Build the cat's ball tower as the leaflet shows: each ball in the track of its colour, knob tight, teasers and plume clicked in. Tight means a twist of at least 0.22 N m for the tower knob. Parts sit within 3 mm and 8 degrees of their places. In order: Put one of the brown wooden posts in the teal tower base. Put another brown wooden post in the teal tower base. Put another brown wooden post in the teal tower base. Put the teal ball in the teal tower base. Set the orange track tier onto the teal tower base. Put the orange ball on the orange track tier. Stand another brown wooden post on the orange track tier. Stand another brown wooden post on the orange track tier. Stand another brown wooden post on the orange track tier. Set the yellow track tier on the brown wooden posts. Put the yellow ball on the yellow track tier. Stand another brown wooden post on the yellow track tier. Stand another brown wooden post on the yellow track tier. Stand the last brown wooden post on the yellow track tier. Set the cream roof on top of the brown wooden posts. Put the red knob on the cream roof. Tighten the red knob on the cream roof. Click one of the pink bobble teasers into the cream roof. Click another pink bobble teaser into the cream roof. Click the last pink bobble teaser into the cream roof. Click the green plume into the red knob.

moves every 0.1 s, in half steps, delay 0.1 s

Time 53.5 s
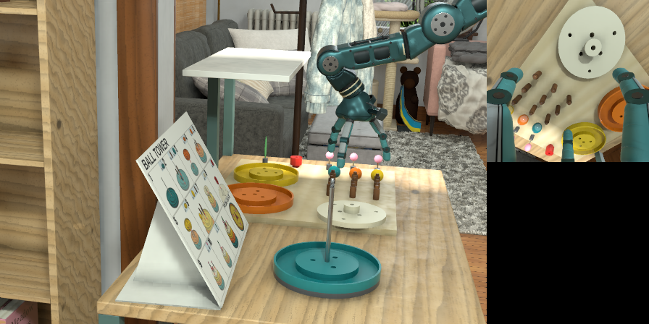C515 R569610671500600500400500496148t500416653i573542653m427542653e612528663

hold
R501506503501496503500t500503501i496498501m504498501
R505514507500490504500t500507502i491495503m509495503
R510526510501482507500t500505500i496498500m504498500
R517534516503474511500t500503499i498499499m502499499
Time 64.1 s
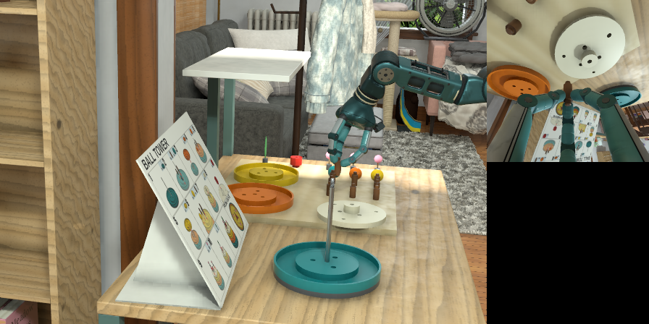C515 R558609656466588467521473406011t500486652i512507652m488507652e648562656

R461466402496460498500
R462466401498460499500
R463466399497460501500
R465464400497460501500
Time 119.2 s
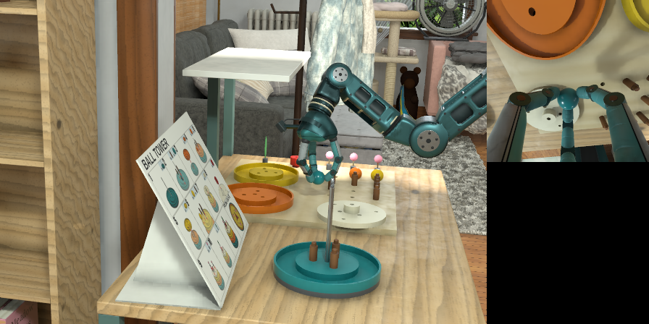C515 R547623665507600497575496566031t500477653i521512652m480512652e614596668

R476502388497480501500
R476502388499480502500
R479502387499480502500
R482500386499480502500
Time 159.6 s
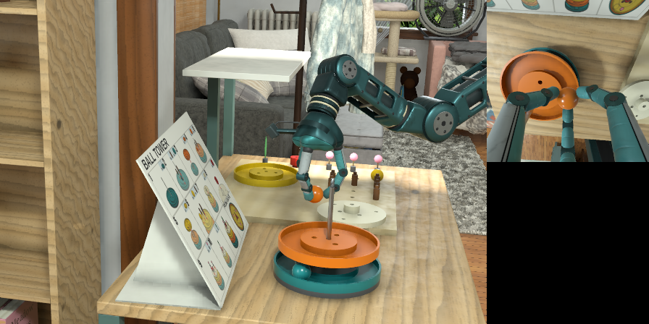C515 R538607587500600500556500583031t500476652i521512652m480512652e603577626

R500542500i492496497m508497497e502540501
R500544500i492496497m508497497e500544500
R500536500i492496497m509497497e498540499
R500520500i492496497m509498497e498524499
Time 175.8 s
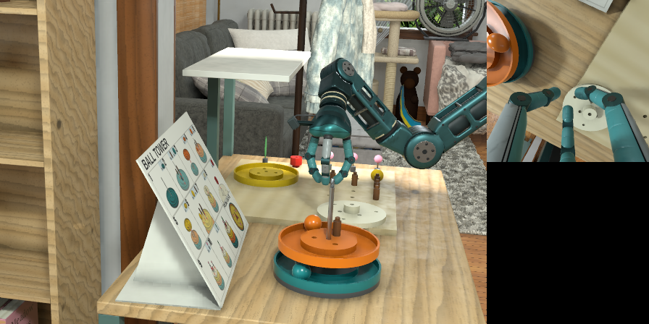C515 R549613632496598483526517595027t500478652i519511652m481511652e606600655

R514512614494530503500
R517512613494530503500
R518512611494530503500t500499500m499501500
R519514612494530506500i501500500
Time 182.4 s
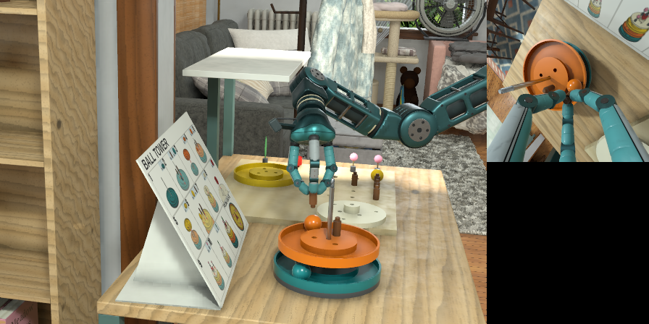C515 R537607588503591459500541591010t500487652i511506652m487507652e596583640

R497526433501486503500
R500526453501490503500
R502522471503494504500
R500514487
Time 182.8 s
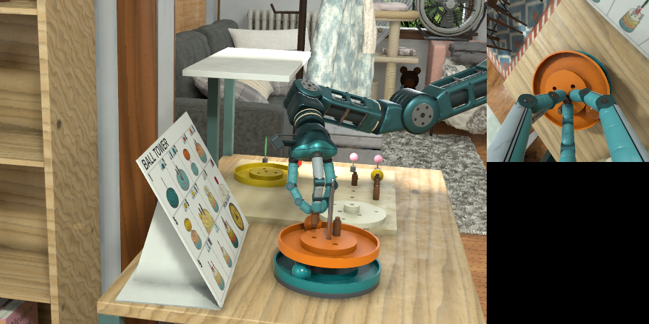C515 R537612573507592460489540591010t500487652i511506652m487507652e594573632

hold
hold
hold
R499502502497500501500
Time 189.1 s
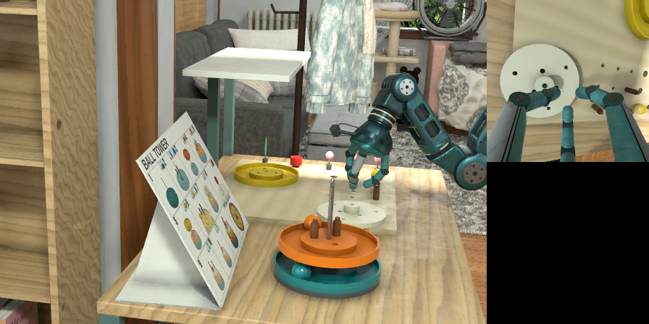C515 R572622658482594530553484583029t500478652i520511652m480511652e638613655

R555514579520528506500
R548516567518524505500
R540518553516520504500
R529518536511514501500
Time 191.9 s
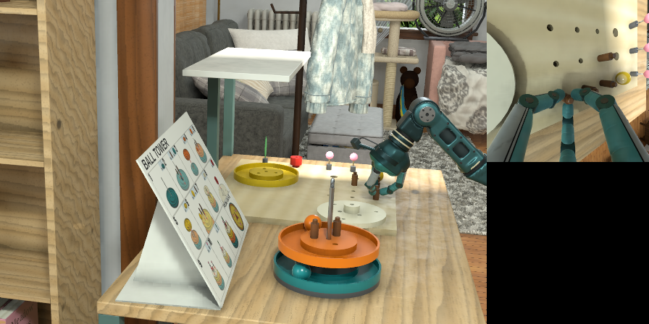C515 R588634680487585551574473562013t500486653i513507654m486508654e662619656

R500492500t500507495i489494493m511494493
R500482500t500509495i488493493m512493493
R500476500i489494494
R500484500t500505498i493496496m507496496
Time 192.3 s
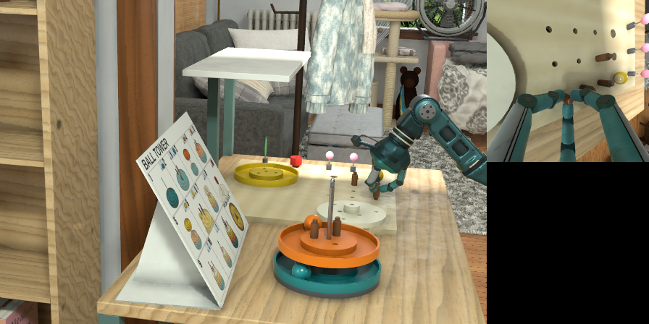C515 R588631680487585551574473562012t500486652i512507652m487507653e661618656

hold
hold
R500488500
R499474497
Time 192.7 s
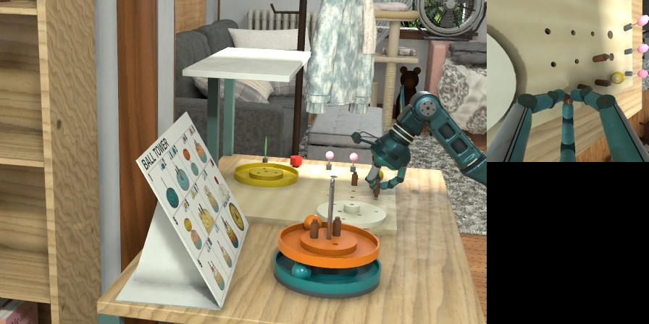C515 R588630680488585551574473562012t500486652i512507652m487508653e659618656

R490466476502492501500
R482466454502484501500
R472470429502476501500
R467474412501472498500
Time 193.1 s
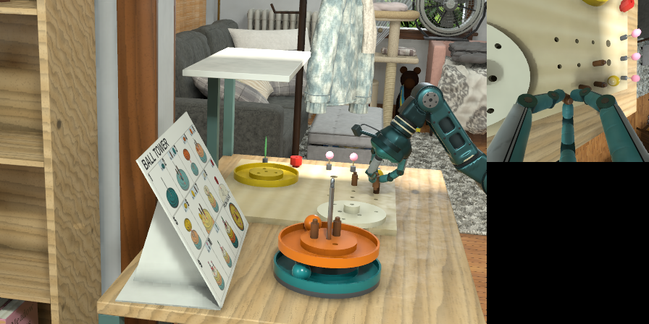C515 R586623674483584551569473567012t500486652i512507652m487508653e654617656

R466478402499470497500
R465482400499470497500t500506497i492495496m509495495
R466486398498470499500t500507497i491494495m510494495
R467488396498470499500t500508496i490494494m511493494
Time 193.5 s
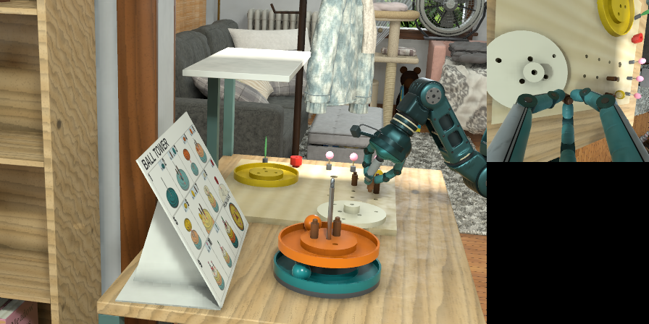C515 R578619654474584547553472580012t500486652i512507652m487508652e646615651

R468488394498472499500
R468488394498472499500
R470490395498472499500
R471490396498472499500
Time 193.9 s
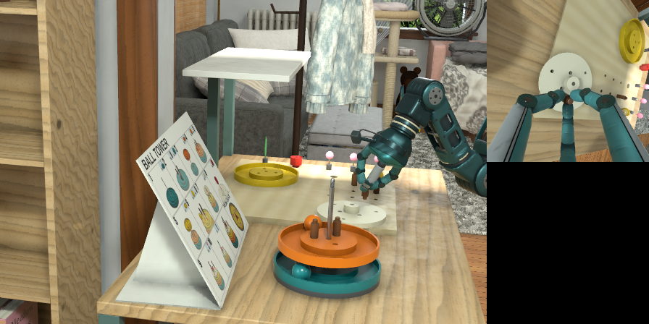C515 R572617632466585541536472589011t500486652i512507652m487507652e639612643

R471488396498474499500
R472488395497474501500
R472488395499472502500
R474490396499472502500
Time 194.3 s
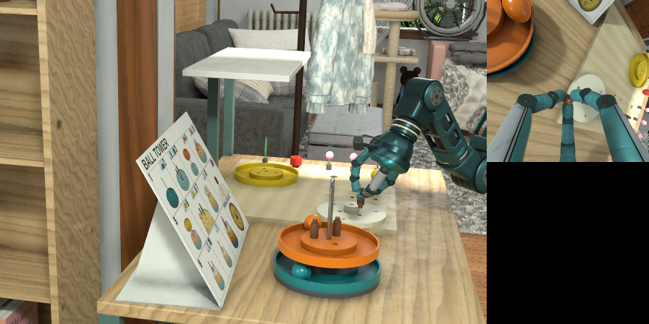C515 R566614610459585533518472594011t500486652i512507652m487507652e633607633

R474488396499472502500
R474488396499472502500
R474488396499472502500
R471490398497472501500
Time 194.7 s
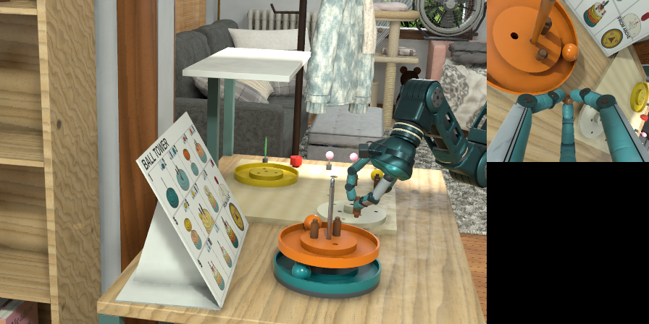C515 R560612588452584525500472596011t500486652i512507652m487507652e628601623

R469494406497472501500
R466496416499474502500
R462502435500478500500
R458508451498482499500
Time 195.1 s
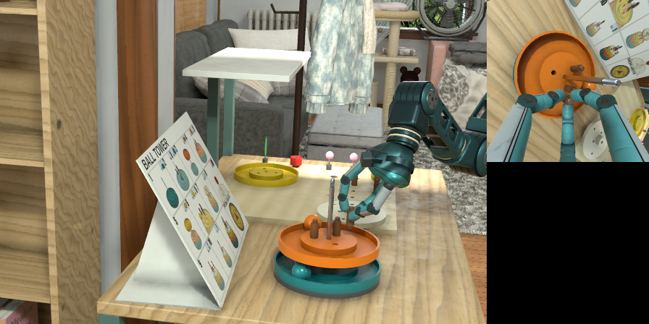C515 R554611568448584516482471594011t500486652i512507652m487507652e623592614

R462514473498486499500
R473516488498490499500
R488512498
R496504500
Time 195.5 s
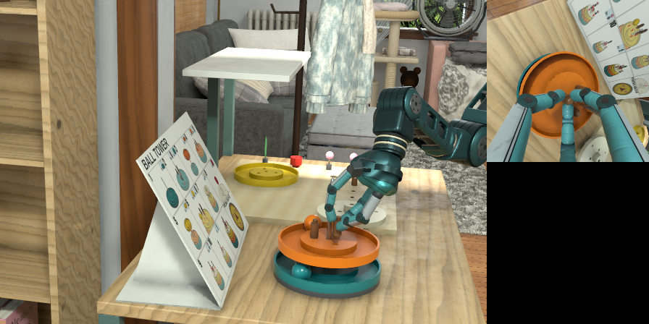C515 R547614563448585511474472592011t500486652i512507652m487507652e619586612

hold
hold
hold
R499502502500498500500
R499506502
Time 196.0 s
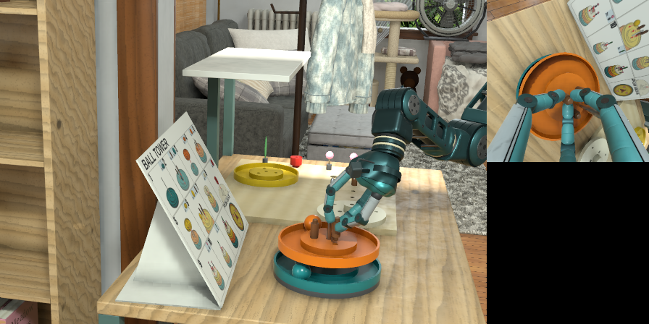C515 R547614563448585511474472592011t500486652i512507652m487507652e619586612

R499508502
R500508500
hold
hold
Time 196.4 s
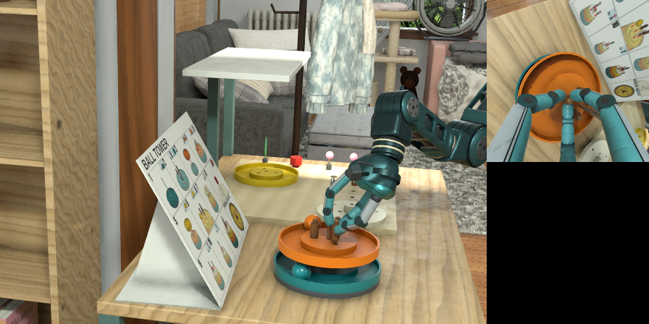C515 R547616563448585510473472592011t500486652i512507652m487507652e619587612

hold
hold
hold
R502498501
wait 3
R500506500
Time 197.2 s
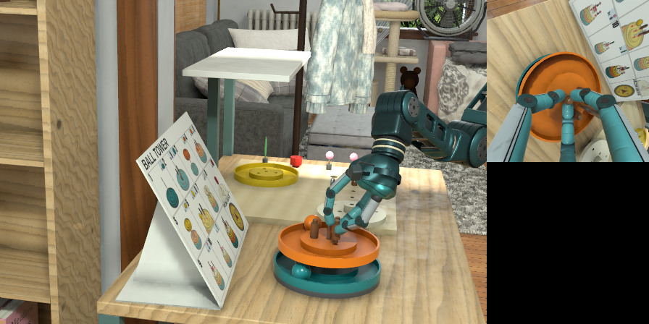C515 R547615563448585510473472592011t500486652i512507652m487507652e619587612

R500510500i491494495m511492494
R500512500i491494495m511492494
R500510500i491494495m511492494
R502510501i491494495m511492494
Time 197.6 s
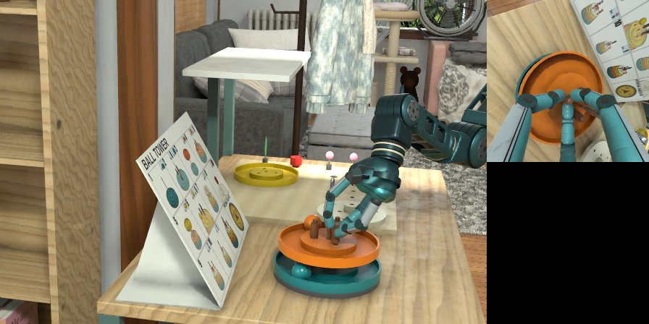C515 R547617563448585510473472592011t500486652i512507652m487507652e619587613

R502508501t500505498i494495497m507494496
Ri494495497m507494496
Ri493495496m508494495
Rt500506497i492494495m509493494
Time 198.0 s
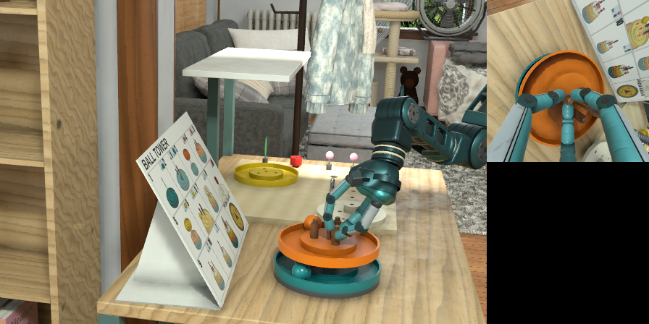C515 R547618563448585510473472592012t500486652i512507652m487507652e620588613

Rt500507497i491493495m510493494
Ri491493495m510493494
Rt500508497i491493495m510493494
Ri491493495m510493494
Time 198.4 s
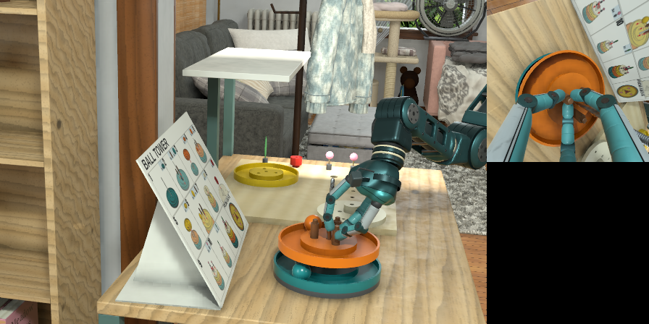C515 R547618563448585510473472592012t500486652i512507652m487507652e620588613

Ri491493495m510493494
Ri490493494m510492493
Rt500507496i490493494m510493494
Ri490493494m510493494
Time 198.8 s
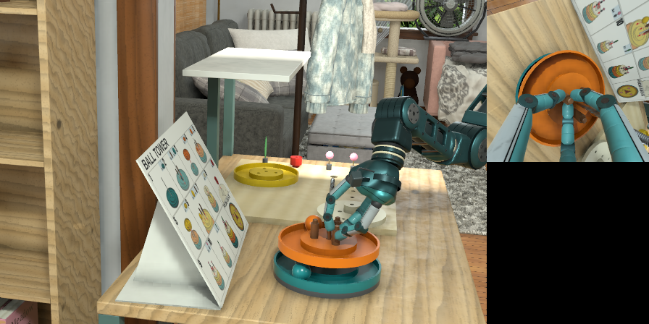C515 R547618563448585510473472592011t500486652i512507652m487507652e620588613

Ri490493494m510493494
Ri491493494m510493494
Rt500505497i493495496m507495496
Rt500502499i498499499m502498499
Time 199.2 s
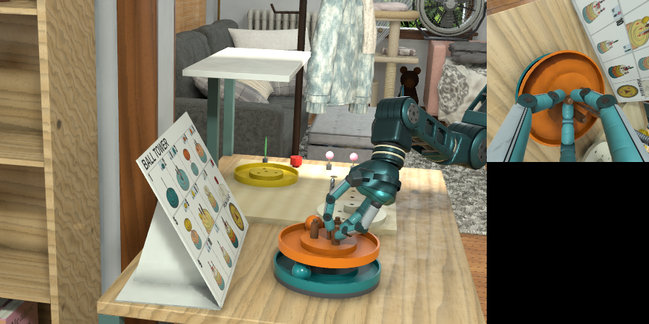C515 R547618563448585510473472592011t500486652i512507652m487507652e620588613

Rt500499500i501500500m499500500
Rt500499500i501501500m499501500
Rt500498500i501501500m498501500
Rt500498500i501501500m498501500
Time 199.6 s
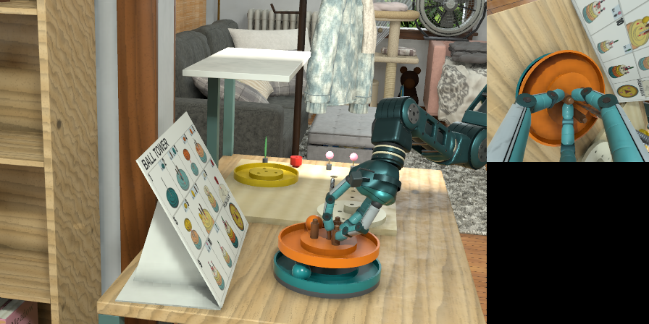C515 R547618563448585510473472592015t500485652i514508652m486508652e620588613

Rt500498500
hold
Ri501501500
Rt500499500
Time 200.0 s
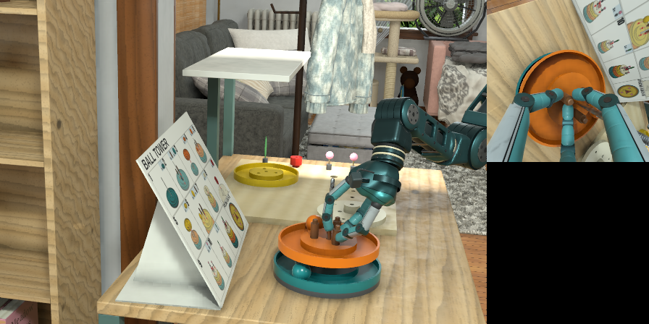C515 R547619563448585510473472592018t500483652i515508652m484509652e620588613

hold
Ri501501500
hold
R499498502t500497500i503502500m497502500
R499490502
R500482500
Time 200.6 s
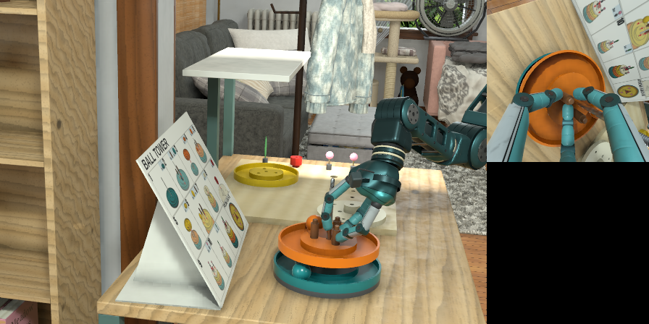C515 R547619563448585510473472592021t500481652i516510652m484509652e620588613

R500472500
R504468500500502500500
R524468502498510499500
R544474507494518499500
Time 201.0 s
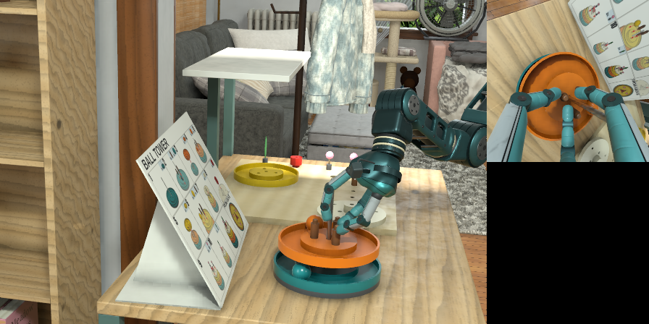C515 R547614563448585510473472592026t500479652i519511652m481511652e619586612

R546486520491524500500
R536496535492528498500
R521502554492532498500
R508504570491534495500
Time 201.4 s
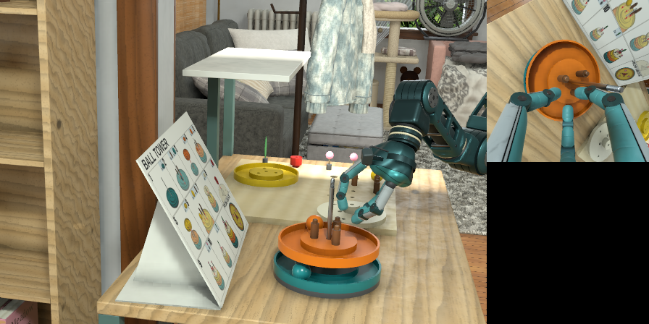C515 R556610567450586514488478597026t500479652i519511652m481511652e623592613

R496508584489536494500
R489508592487536495500
R486510599487536495500
R482510602488538496500t500499500i499500500
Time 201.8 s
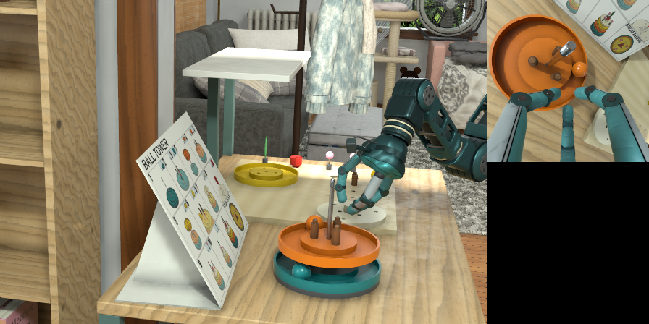C515 R556611583457589518512486598026t500479652i519511652m481511652e625597622

R480512605488538496500t500503499i495497498m505497498
R478512609488536496500t500499500i499500500m500500501
R479512611488536496500t500502499i496498498m504498498
R479510611488538498500t500500501i502501501m499501501
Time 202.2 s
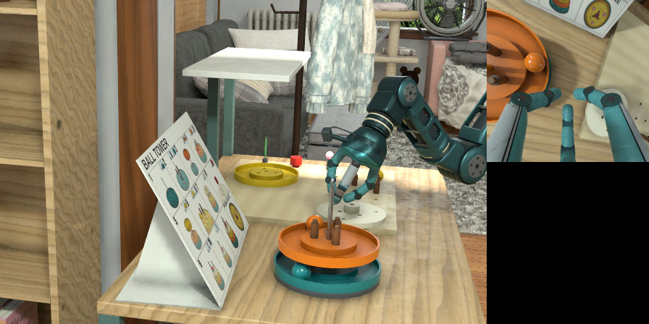C515 R552614605465592520537494593022t500480651i516509652m484510652e624602633

R482512610488538498500t500502500i497499499m503498499
R482512610489536499500t500504499i494497498m506497498
R483512613489536499500t500500501i502501501m499501501
R483510613488536501500t500499501i502501501m499501501
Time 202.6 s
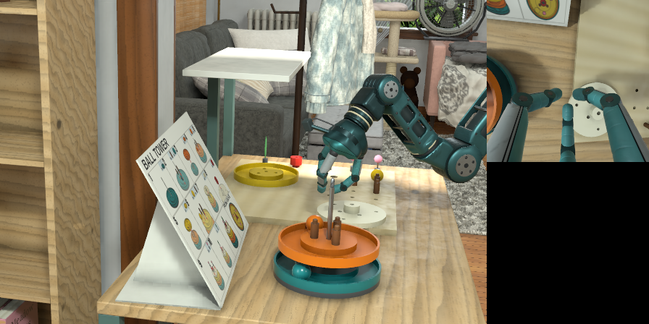C515 R548616628472594519560501580018t500481651i514508651m485508651e624604643

R484510611487538500500i504502502m496502502
R485510612487538500500i502501501
R487510613488536501500
R489510614488536501500
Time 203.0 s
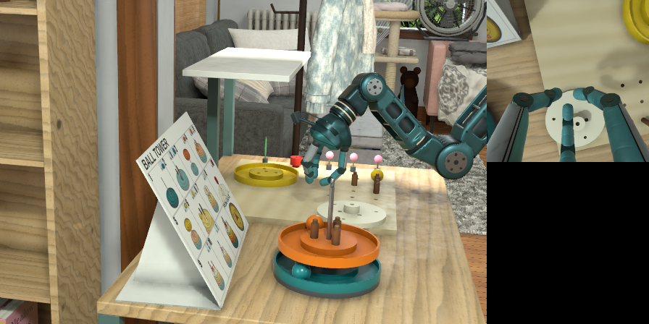C515 R545618651478596517579508561022t500480652i516509652m484509652e623605654

R490512612487536502500
R492512613487536502500
R493512614487536502500
R493512614487536502500
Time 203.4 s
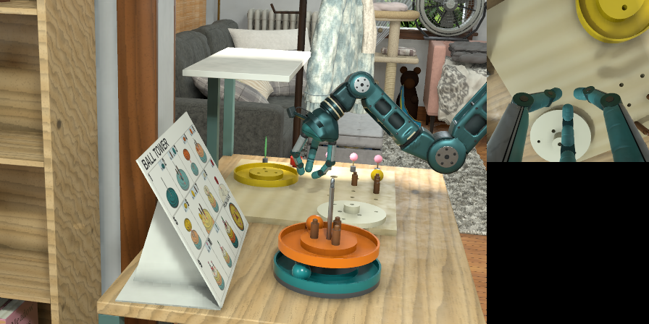C515 R542621674481597513592513538022t500480652i517510652m483510653e623604664

R496514614488536505500
R498516610488536505500
R500518606488536505500
R500520598488532505500
